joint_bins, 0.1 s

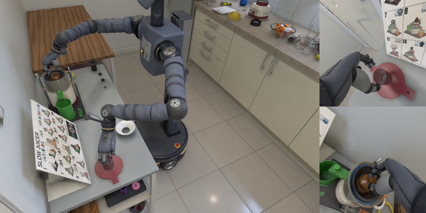R joints 82 35 -75 90 53 -78 55, 653 -144 986, 1 1 -100, 100 0 1, 12, tips 16 32 124, 24 59 125, 6 60 125, -10 42 56, -22 42 51. L joints 71 68 -88 105 43 -85 104, 520 436 846, 0 0 -100, -50 -87 0, 54, tips 15 -12 125, 24 -82 125, 6 -82 126, -10 -40 66, -21 -39 59. Torso joints 657. Base. Camera 560 1033 1718, -34 -63 -69, -90 44 4

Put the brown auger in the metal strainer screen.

128 128 128 128 128 128 128 40 128 127 128 128 129 128 128 129 128 128 128 128 128 128 128 128 128 128 128 128 128 128 144 128 128 128 128 128 128 128 128 128 128 128 128 128 128 128 128 128 128 128
